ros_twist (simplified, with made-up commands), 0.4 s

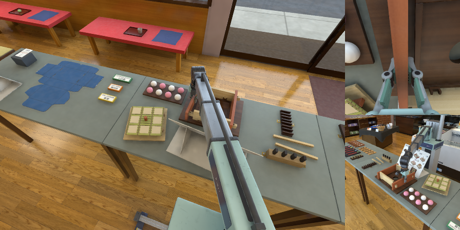R 789 314 59, 0 0 -100, -4 -100 0, 15. Base. Camera 25 195 886, 57 20 -79, 33 -94 0

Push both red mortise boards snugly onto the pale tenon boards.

twist: {linear: {x: -0.001, y: 0.007, z: 0.000}, angular: {x: 0.01, y: 0.00, z: 0.06}}
gripper: {position: 0.000}
cmd_vel: {linear: {x: 0.000, y: 0.000}, angular: {z: 0.000}}
